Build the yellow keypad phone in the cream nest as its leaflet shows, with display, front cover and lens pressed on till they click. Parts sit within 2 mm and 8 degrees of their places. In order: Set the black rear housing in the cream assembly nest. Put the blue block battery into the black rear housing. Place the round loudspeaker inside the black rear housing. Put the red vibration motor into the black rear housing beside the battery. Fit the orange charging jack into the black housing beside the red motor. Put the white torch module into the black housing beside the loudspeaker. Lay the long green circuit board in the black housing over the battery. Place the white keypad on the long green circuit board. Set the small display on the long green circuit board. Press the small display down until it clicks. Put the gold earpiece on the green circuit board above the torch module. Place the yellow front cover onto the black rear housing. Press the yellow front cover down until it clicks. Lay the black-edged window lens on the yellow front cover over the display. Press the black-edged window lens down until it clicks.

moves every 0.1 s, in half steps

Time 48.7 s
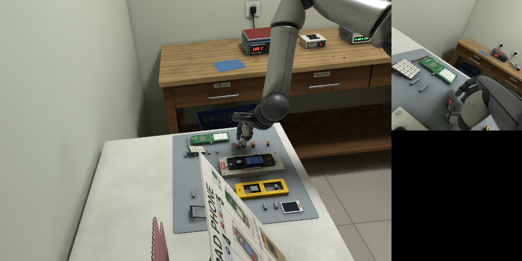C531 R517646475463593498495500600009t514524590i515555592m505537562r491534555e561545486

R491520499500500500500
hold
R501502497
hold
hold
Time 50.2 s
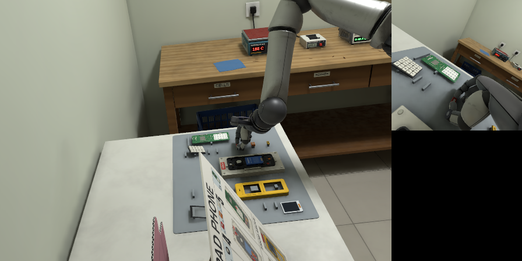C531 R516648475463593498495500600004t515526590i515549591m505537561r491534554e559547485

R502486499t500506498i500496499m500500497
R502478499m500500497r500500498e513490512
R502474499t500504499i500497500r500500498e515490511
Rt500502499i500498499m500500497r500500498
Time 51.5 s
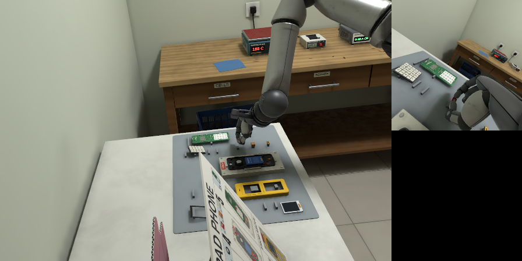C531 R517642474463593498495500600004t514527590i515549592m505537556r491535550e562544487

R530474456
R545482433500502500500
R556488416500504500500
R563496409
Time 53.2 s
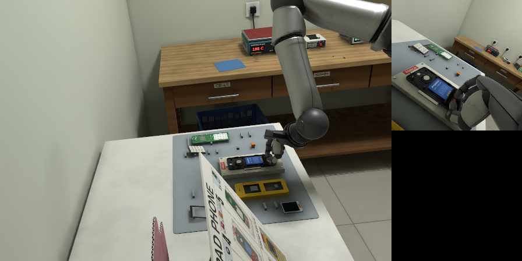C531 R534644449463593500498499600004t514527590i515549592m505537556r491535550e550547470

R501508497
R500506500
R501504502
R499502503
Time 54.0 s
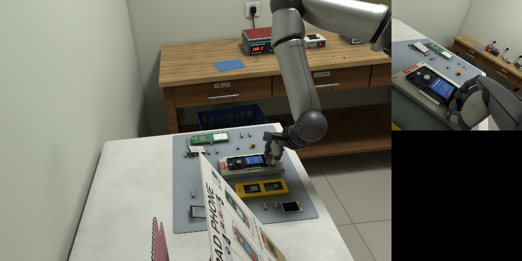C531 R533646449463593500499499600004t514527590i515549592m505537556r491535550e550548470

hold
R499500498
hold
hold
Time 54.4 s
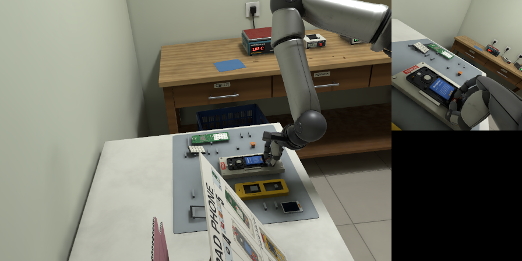C531 R533646449463593500499499600004t514527590i515549592m505537556r491535550e550548470

hold
hold
R501500497
hold
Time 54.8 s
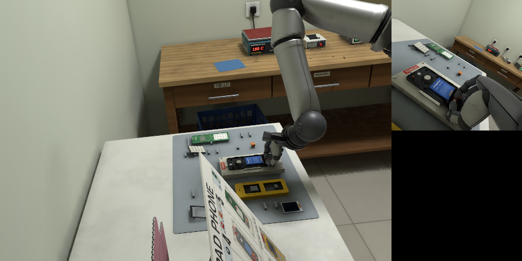C531 R533646449463593500499499600004t514527590i515549591m505537556r491535550e550548469

hold
R503502497t501501500i500499500
R505500496t499500500i500499500
R503494497t500498500i500502500
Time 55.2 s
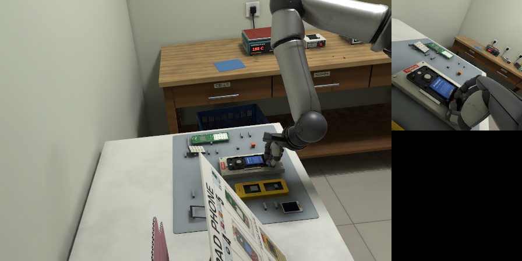C531 R533646449463593500499499600004t514526590i515549592m505537556r491535550e549548469

R505484496
R512468498i499504500m500500501
R521458498t501500500m500500503r500499503e518476525
R519464499t500501500m500500504r500499504e516480524
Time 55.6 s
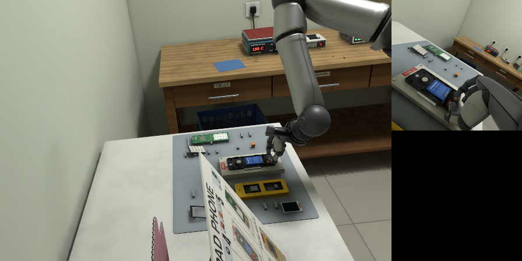C531 R535641449463593500499499600007t515525590i515553592m505536558r492534552e551546471

R513478499m500500504r500499504e510490515
R506492500500500500500m500500503e504496505
hold
Rr500500501
Rm500500501
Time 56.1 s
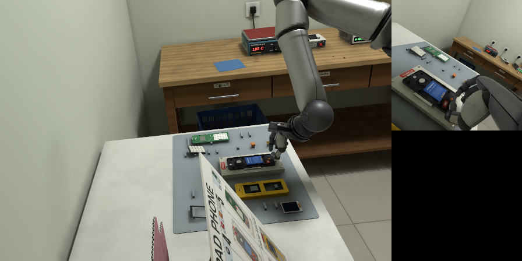C531 R536640449463593500499500600007t514526590i515553592m505536562r492534555e552545472

R500496500t500499501i500501500
R499490503
R499488513t500499500
R496490529
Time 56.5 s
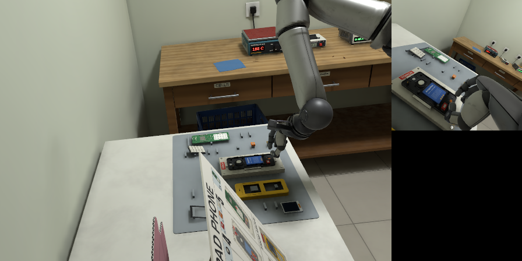C531 R536639450463593500499499600008t514525591i515554592m505536562r492534555e553544473

R494494552499498498500
R490496573
R488498586499496498500
R487502593
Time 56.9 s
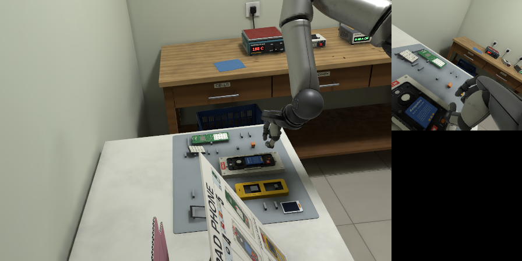C531 R534638460464593499498500600008t514525590i515554592m505536562r492534555e560542483

R486504587
R486508574502498499500
R487512554
R488516535502498499500
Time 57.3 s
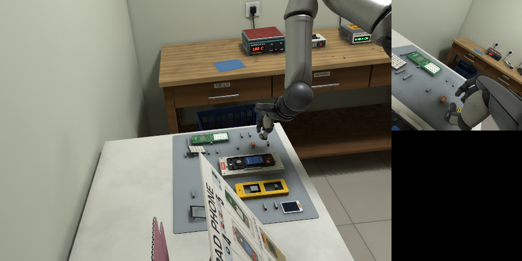C531 R532640474464593498496500600008t514525590i515554592m505536562r492534555e568541490

R490514519
hold
hold
hold
hold
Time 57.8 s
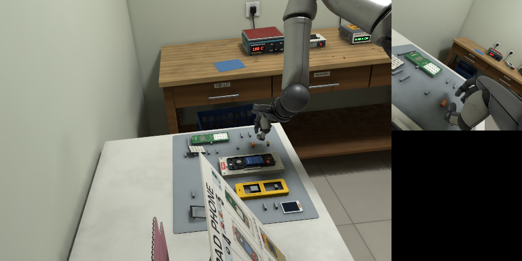C531 R531641476464593499496500600008t514525590i515554592m505536562r492534555e568542491

R490516497
R480532497
R477538496
R484534498
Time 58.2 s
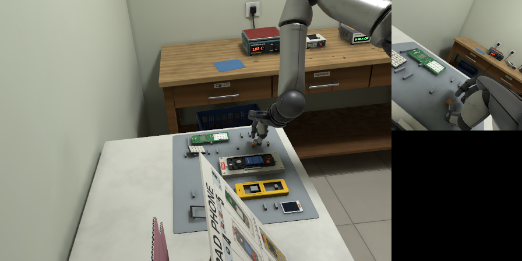C531 R528646476465594499496500600008t514525590i515554592m505536562r492534555e565545490

R492520497
hold
hold
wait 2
Rt500505500i500495500
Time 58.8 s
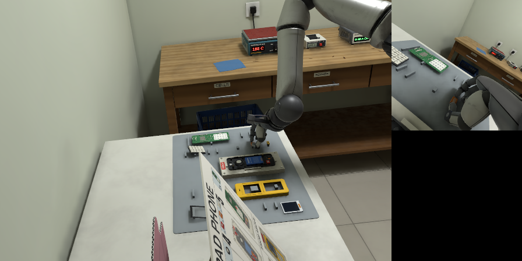C531 R527648475464593499496500600008t514525590i515554592m505536562r492534555e563547489

hold
Ri501495500
Ri501494500
Rt501499499i501497498
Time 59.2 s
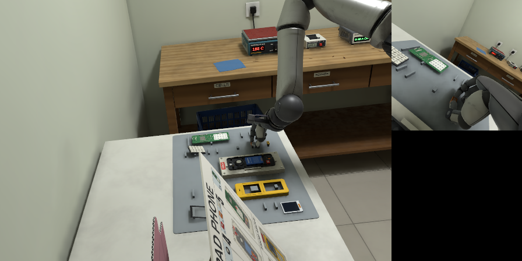C531 R528648475464593499496500600003t514528591i515551593m505536562r492534555e563547489

Rt501502498i501495497m500500498r500500498
R500498500t501503497m500500497
R500490500t500506497i500495498r500500497
R500482500m500500497e513492512
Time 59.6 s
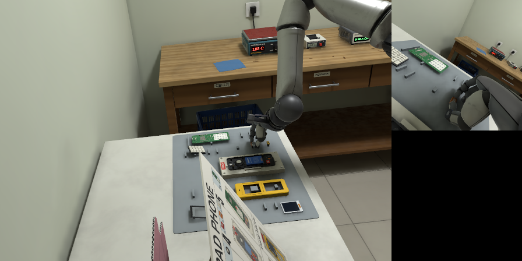C531 R527648476464593499496500600004t515526590i515549592m506536560r492534553e563547489

R501476497m500500497r500500498
R501476497t501506498r500500498
Rm500500497r500500498
hold
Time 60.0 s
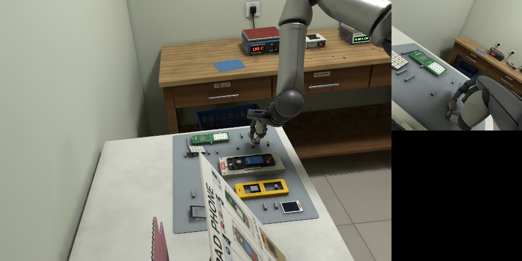C531 R527644475464593499495500600004t514527590i515549592m506536557r492534551e566545491

Rm500500497r500500498
hold
hold
R502490495i501495497m500501499r500501498
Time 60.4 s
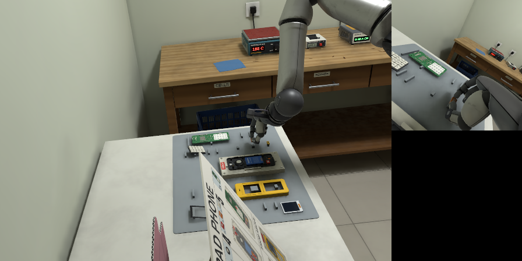C531 R527644475464593499496500600004t515527590i515549592m506536554r492534549e566545491

R505480492
R509474479
R514474465
R521480445r500501499
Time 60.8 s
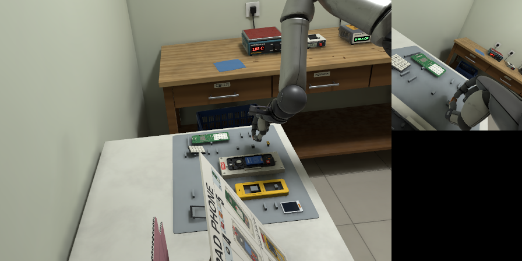C531 R529640472464593499496500600004t515527591i515549592m506537553r492535547e566543490

R528488429
R530496422500502500500
R531504424
R527510436
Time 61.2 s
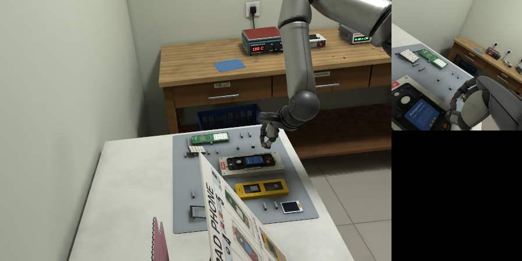C531 R533640460464593499497499600004t515527591i515549592m506537553r491536547e560543483

R521516449502502499500
R513518467
R507518480
R505512490
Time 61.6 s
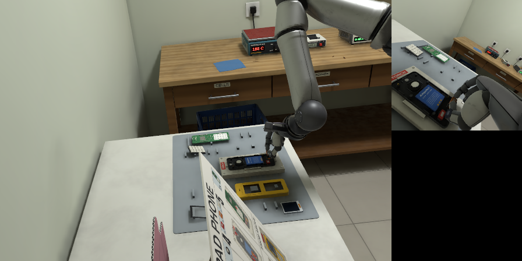C531 R535643455464593500497499600004t515527591i515549592m506537553r491536547e554546477

hold
hold
R501500497
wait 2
R501504497498500501500
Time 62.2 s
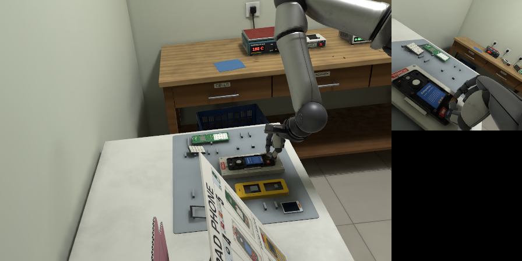C531 R535644454464593500497499600004t515527591i515549592m506537553r491536547e553547476

R503508497
R503512497
R503510497
R502506499
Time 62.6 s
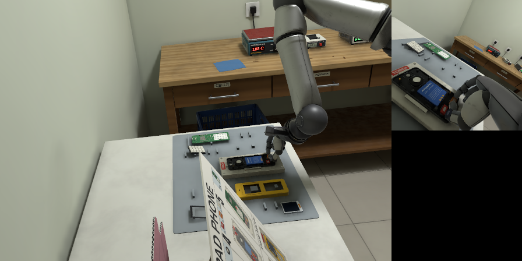C531 R535645454464593499497500600004t515527591i515549592m506537553r491536547e553548476

R501502502
R500502504
R497500503
R496500501
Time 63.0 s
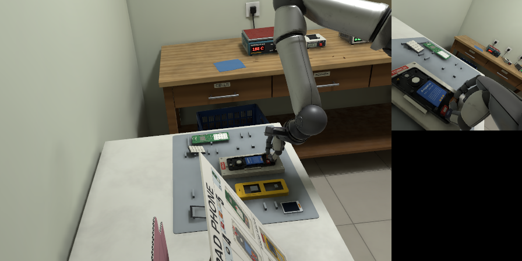C531 R535646455464593499497500600004t514527591i515549592m506537553r491536547e553548476

R495500498
hold
hold
hold
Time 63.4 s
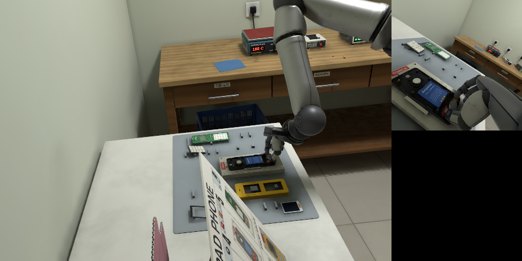C531 R535646455464593499497500600004t514527591i515549592m506537553r491536547e553548476

hold
R503500497t501504498i501497498
Rt500501499i500499499
R505494496t500499500i500501500
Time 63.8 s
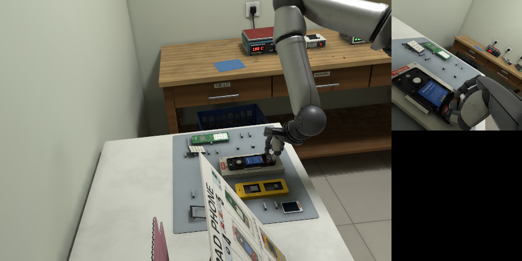C531 R535646454464593499497500600004t515527590i515549592m506537553r491536547e553548476

R506484498t500497500i500502500
R513468499i500502500
R520458501t500500501i500503500m500499503r500499503
R519464499t500501500m500499506r500499504
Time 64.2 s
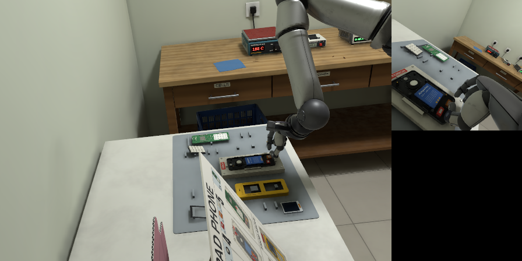C531 R536642455464593499497500600007t515524591i515551592m506537554r492535547e554545477

Rt500502500m500499506r500500505
Rm500500505r500499505
Rm500500504r500499504
Rr500499503
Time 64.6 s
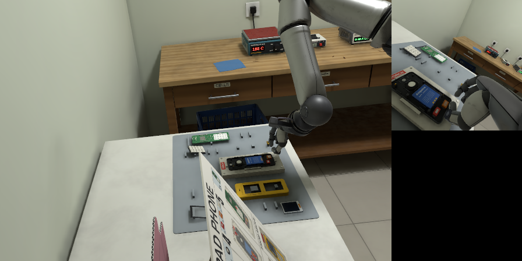C531 R538640454464593499497500600006t515526591i515553592m506536562r492534554e556544478

Rr500500502
R500494496
R497490493r500500501
R491488482
R481490467499498498500
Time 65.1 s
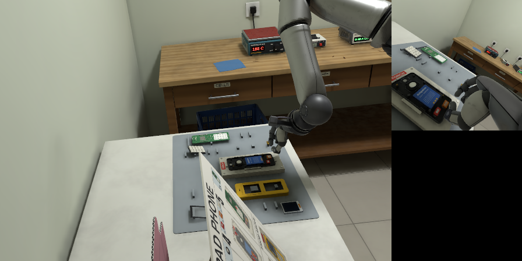C531 R537639454464593499497500600006t515526591i515553592m506536562r492534555e556543478

R469494448
R457498427501496497500
R447500407
R436498390501496497500
